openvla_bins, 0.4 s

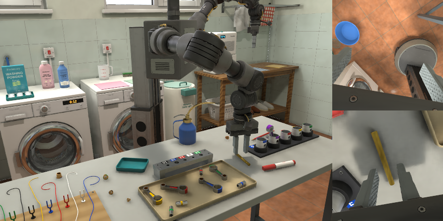R 290 154 1044, 3 95 30, -98 9 -18, 30. L 561 -418 1717, 3 95 31, -32 30 -90, 110. Base. Camera 1334, -3 -95 -31

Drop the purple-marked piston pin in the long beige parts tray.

135 94 131 128 122 126 70 128 128 128 128 128 128 255 128 128 128
